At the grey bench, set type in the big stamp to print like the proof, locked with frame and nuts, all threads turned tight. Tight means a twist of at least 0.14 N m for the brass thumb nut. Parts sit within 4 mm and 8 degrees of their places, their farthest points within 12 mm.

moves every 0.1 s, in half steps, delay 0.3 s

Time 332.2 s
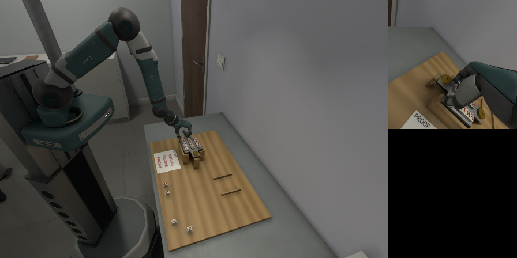C538 R488665444500600500593500537018t515523624i515569625m506543574e444527423

R506500546506500501500
R504498544506500501500
R509498535504500502500t502502500
R490500505t502504499
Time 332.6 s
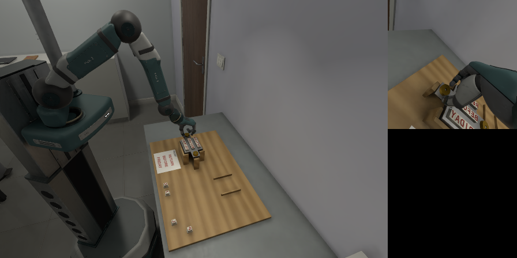C538 R494666452499600502593500537020t514522625i515570625m506543574e444529426

R465500471498500498500
R471498452496500498500
R492498453494500499500t499500500
R496502456494500499500
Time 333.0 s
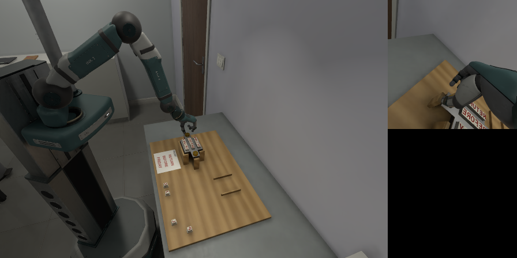C538 R492665456498600504593500537018t515524624i515570625m506543574e443529427

R488502463496500498500i500496500
R507500493i500495500
R533500527502500502500
R528502546504500502500i500497499
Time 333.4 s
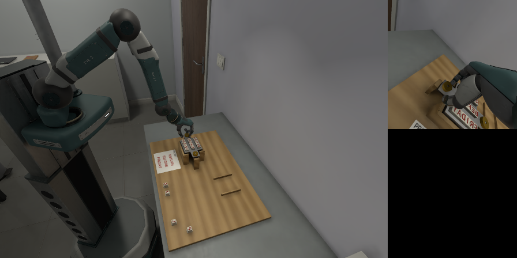C538 R490665448500600501593500537019t515524624i515574626m506543574e443527424

R508502547506500501500i500500499
R504498544506500501500t501500500i500501500
R509498535504500502500
R490500505
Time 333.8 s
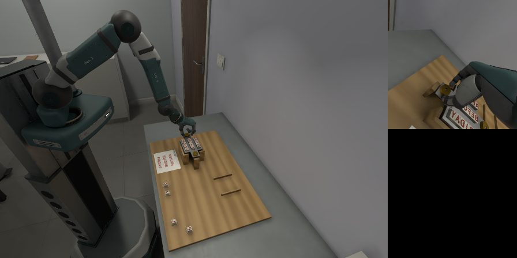C538 R494666452499600502593500537019t514523624i515569625m506543574e444529426

R465500471498500500500t501503500
R471498452496500498500t500501500
R492498453494500497500
R496502456494500499500
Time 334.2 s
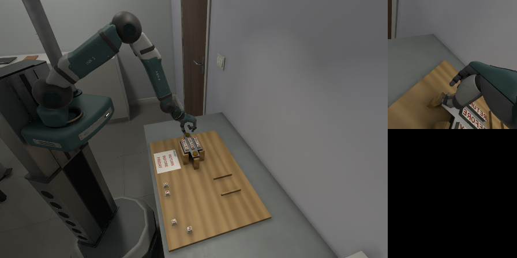C538 R492666456498600504593500537019t515523624i515570625m506543574e443529427

R488502463i500495499
R507500493
R533500527502500500500i500495499
R528502546504500502500
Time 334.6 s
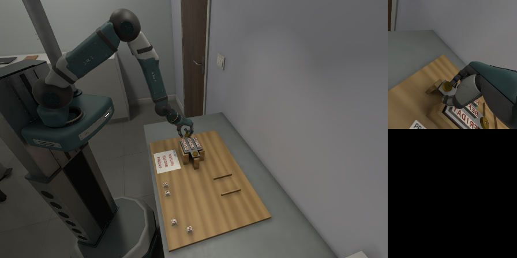C538 R490665447500600501593500537020t516524624i515574626m506543574e444527423

R508502545506500503500i500499500
R504498544i500501500
R509498535504500500500
R490500505t500503500
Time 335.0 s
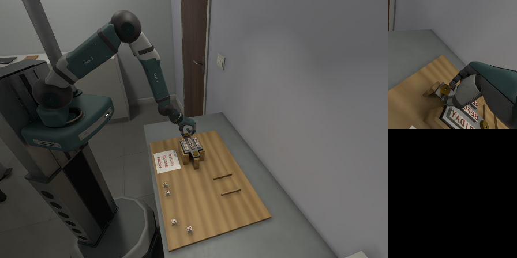C538 R494666452499600502593501537019t515523624i515569625m506543574e444529426

R467500471498500500500
R472498454496500498500
R492498453494500497500
R494502456494500499500i500499500
